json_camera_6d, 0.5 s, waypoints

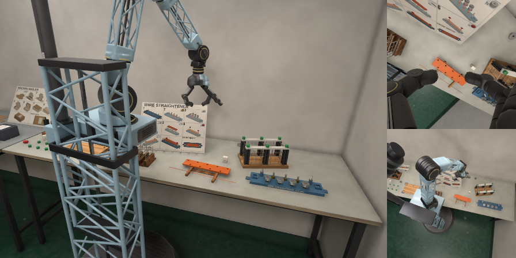R 22 -130 1295, -2 93 36, 96 -8 25, 48, tips 0 -37 157, 30 125 157, 0 34 160, -30 124 157. Base. Camera 653, 2 -93 -36
{"arm": {"position": [0.022, -0.130, 1.295], "rotation": [-0.264, -0.353, 0.897, 0.964, -0.082, 0.251], "gripper": 0.048, "thumb": [0.000, -0.037, 0.157], "index": [0.030, 0.125, 0.157], "middle": [0.000, 0.034, 0.160], "ring": [-0.030, 0.124, 0.157]}, "base": [0.000, 0.000, 0.000]}

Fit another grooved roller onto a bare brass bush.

{"arm": {"position": [-0.128, -0.168, 1.388], "rotation": [0.202, -0.352, 0.914, 0.979, 0.089, -0.182], "gripper": 0.048, "thumb": [0.000, -0.037, 0.157], "index": [0.030, 0.125, 0.157], "middle": [0.000, 0.035, 0.160], "ring": [-0.030, 0.124, 0.158]}, "base": [0.000, 0.000, 0.000]}
